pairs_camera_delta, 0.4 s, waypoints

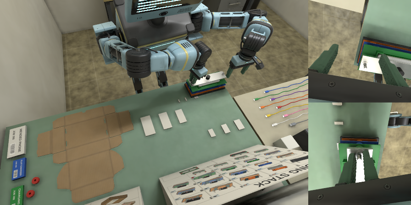R 214 -122 979, 0 53 85, -54 -72 44, 15. L 438 -156 952, 0 53 85, -96 25 -15, 80. Base. Camera 867, 0 -52 -85

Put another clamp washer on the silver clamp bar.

R: position x=+0 y=+2 z=+4 rotation rx=+0.1 ry=+0.0 rz=+0.0 grip=-2 | L: position x=+0 y=+0 z=+0 rotation rx=+0.0 ry=+0.1 rz=+0.0 | base forward=+0 left=+0 turn_left=+0.0
